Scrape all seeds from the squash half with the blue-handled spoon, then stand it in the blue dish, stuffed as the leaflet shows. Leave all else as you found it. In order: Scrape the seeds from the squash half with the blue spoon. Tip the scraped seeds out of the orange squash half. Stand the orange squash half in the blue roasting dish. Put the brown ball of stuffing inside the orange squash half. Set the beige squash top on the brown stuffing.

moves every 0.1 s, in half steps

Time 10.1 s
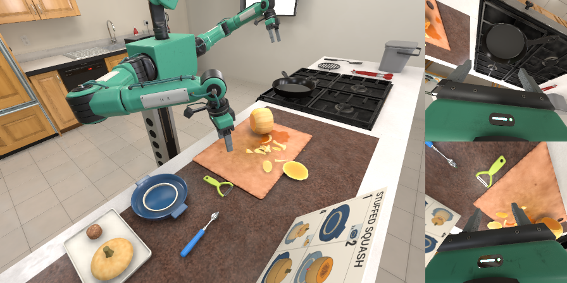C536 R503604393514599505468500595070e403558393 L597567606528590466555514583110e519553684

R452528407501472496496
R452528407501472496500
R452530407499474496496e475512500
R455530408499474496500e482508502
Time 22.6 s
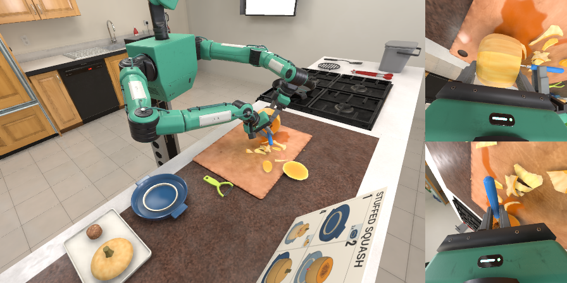C536 R558633447561576521421561510015e438580401 L561626475462592505486500401085e561574564

R465522509505502536500 L475494508495500470500
R476512504505502536500 L473494507497500470500
R501486498504500534500e559474523 L475496506497500472500e502478510
R491482504504500532500 L479496505498500476500e501482506
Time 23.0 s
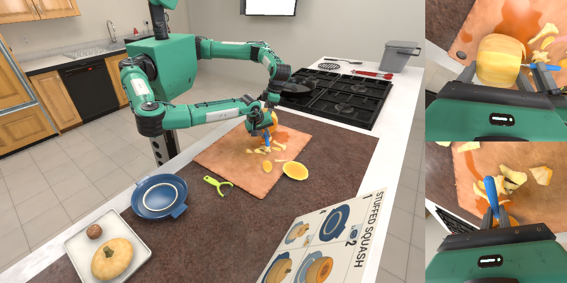C536 R554635448540588524408538512015e444577403 L556625476483599502487500401085e563570569

R463490509503502528500 L479496507497502478500e502484501
R473490507503502528500 L475496506497500478500e502482500
R500484500503498530500 L475496506498500476500
R490486502505498530500 L477494506498500476500
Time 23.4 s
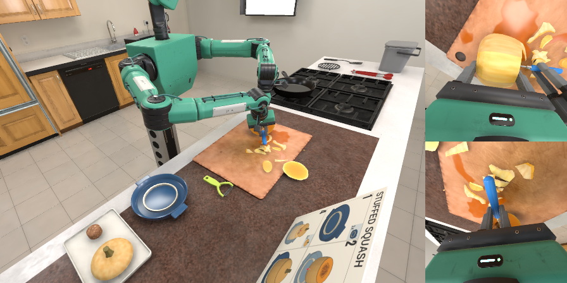C536 R551632448521594526403519513015e450573406 L551625477500600500486500401085e563566570

R459506510506500532500 L479494505496500474500
R471510507503500530500 L477494506495500472500
R500508500503500530500 L474496504497500472500
R491508504503500530500 L476496504498500476500
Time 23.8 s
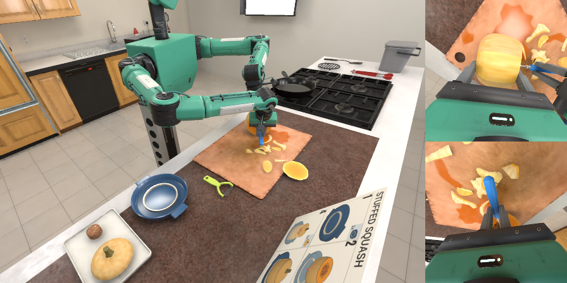C536 R547634449500596529401496513015e456573409 L547625478520598497486500401085e563562568

R463510509503500528500e517500512 L479496505497500478500
R476508504503502528500e532502523 L474498504496500476500
R504500499503502530500e558502543 L472498505496500474500
R491488504504500532500 L474496504496500474500
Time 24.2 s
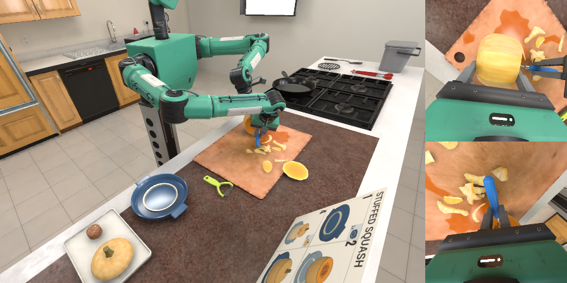C536 R543636449480592532404475512015e463573414 L543626478538592495487500401085e561559564

R465476509503502530500 L477496506496502474500
R481482505503502530500 L472496505495502472500
R506496501504500534500 L470496505497500470500
R489500507504500534500 L474498504497500470500e479486458
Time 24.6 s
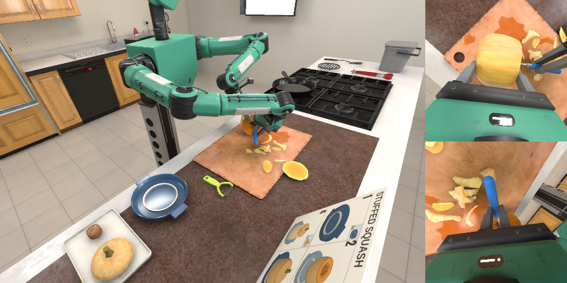C536 R541633450460585535412453512015e471573421 L538627479555583492486500401085e558557558

R455498511503500530500 L479498505496500474500e477488458
R464506505504500524500 L478498503496500476500
R494514501503500522500 L478498503497500480500
R497502505501500512500 L490496502
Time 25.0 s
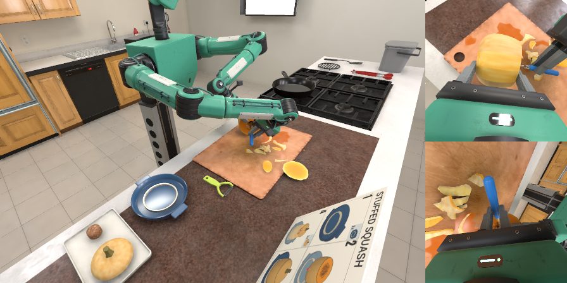C536 R536634450444574537423437509015e474577425 L534627479568573491486500401085e554556551

R483488508498502499500 L499494504500500498500
R496490501
R518502498 L498494500500500500500
R511496501e522496521
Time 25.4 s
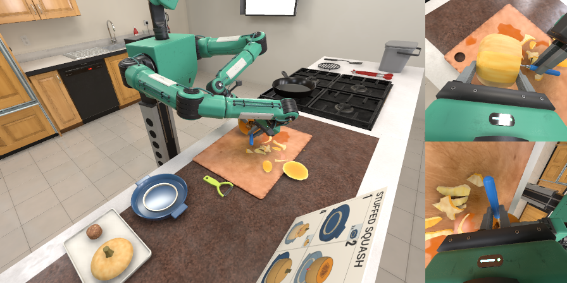C536 R536634450444574537423437510015e474576425 L534627480568573491486500401085e554556551

R490482502497500497500e491474490 L500494502499500502500
R493486481496502484500e480466476 L506492501501502512500
R510498456495500472500e476478477 L516490498504500526500
R523504441495500464500e475484475 L527490500504500532500
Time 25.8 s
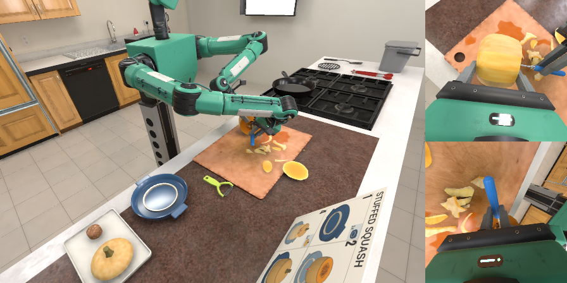C536 R537632446452580536417446511015e470571421 L536627479560580492486501401085e556556555

R528500439495500462500 L529490499504500532500
R539488451495500462500 L527490500503500530500
R552480467493500463500 L526490498504500532500
R556472478493500463500 L527488500504500532500
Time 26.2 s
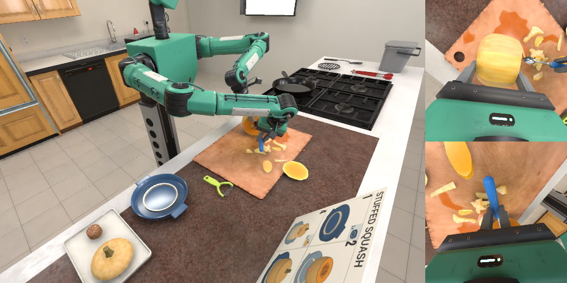C536 R545631435475591533406470513015e465568416 L542626478538592495486500401085e561558564

R555468480493500463500 L527490502504500532500
R551464479495500462500 L527492500504500532500
R546458478495500462500 L529494499506500532500
R542452479495500462500 L528494497506500532500
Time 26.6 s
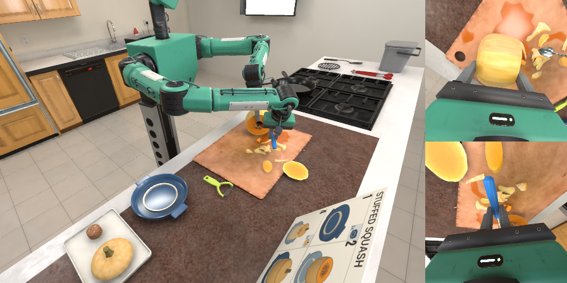C536 R556624431500596529401496513015e462566413 L548625478513599498486500401085e563562569

R535452483495500464500 L526494498503500528500
R520468489496500476500 L516494500500500516500
R506486499 L504492501499500504500
hold
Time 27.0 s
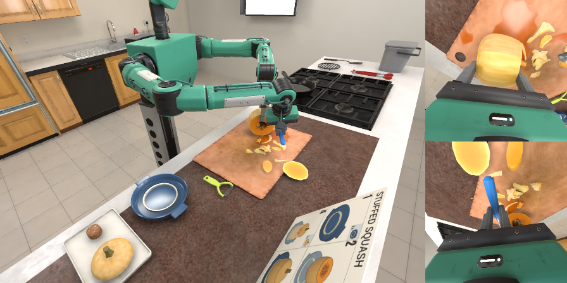C536 R562618428517595527402514513015e458564411 L552625477500600500486500401085e563566570

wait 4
R497498503
hold
hold
hold
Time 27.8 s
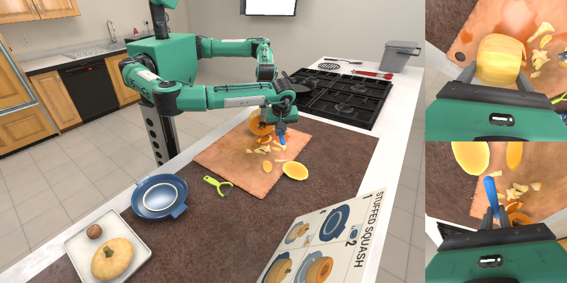C536 R562619428517595527402514513015e458564410 L552625477500600500486500401085e563566570

R488486460501514504500 L499488502
R476474417501526506500 L499482502502502500500
R460474397503528505500e473488484 L496480501510512498500
R446486404503524505500 L493484498515524494500e487480462
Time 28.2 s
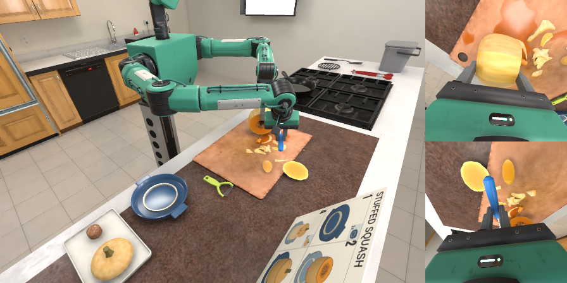C536 R557615412517595526405510529015e454563408 L552624477501600504480505402085e563564568

R432498410501520504500 L493486496519532493500
R423506420501516504500 L495484495519532493500
R416514428501512504500 L493486498521532493500
R415516430501510504500 L496486499518532489500
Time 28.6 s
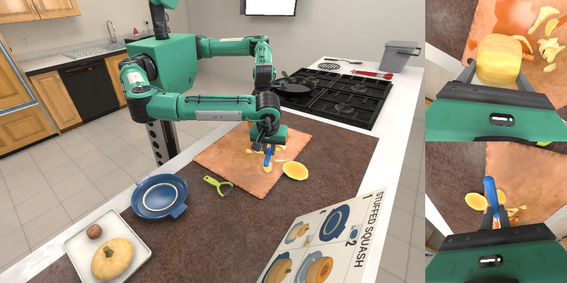C536 R541617395518595525408507539015e440563401 L551622476509598518458520411085e559561560

R415518430500510502500 L494490501518532487500
R415518432500510502500e439506480 L493492504517530484500e486494479
R415516432500510502500e445502485 L491492504516530482500e482484467
R415514432501510504500e448504488 L490494502517532484500e480478468
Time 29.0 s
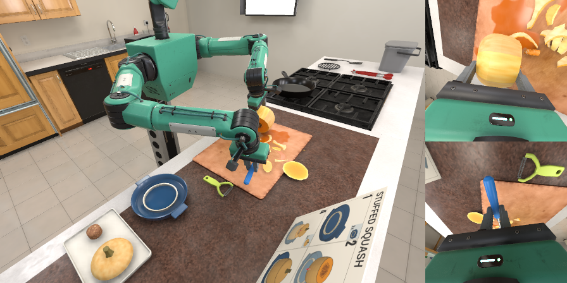C536 R524622379518595524411505546015e426565396 L550622476525593525443535426085e556558553

R413516431501510504500e450510490 L492492502517530484500e480482470
R415514430500510502500e452510491 L492490502514530482500e480480470
R415516430500510502500e457510494 L492492502514530482500
R415516432501510504500e464510496 L492492502516532482500
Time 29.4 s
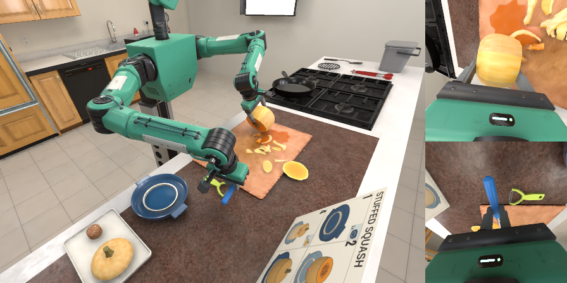C536 R506625364518595524415503552015e413566394 L549622475542587528433550445085e553553548

R415516432499510504500e467510498 L490490502516532482500e479478472
R415518430499510504500e470510497 L490490500516530482500e471462468
R415516430500510502500e475508498 L490492500517530484500e470460468
R415518432500510502500 L492490500515528484500e475474473
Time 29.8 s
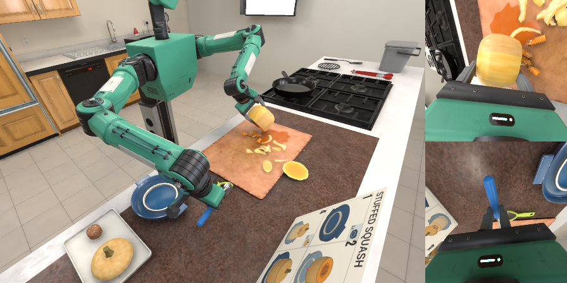C536 R489630348518596523419501558015e405568393 L547622475558577526430563467085e548546543

R421530439499510502500 L494492501509518487500e486490485
R436546450499508502500 Le491496490
R461568468 L499494504501500498500
R485578487
